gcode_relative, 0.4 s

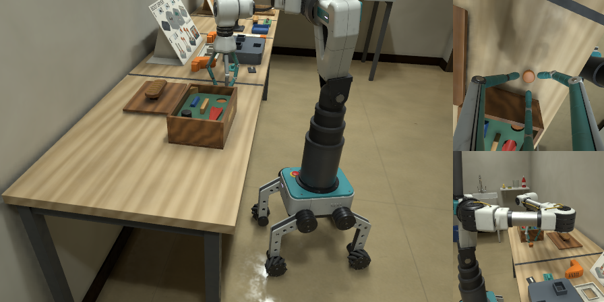R 434 -37 57, 0 0 -100, -89 46 0, 47, tips 0 -30 199, 26 15 199, -26 15 199. Base. Camera 580 1267 633, -10 -83 -55, -99 11 2

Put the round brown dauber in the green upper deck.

G91 G1 X-1.1 Y0.0 Z-17.3 A0.0 B0.0 C0.0 S47.0
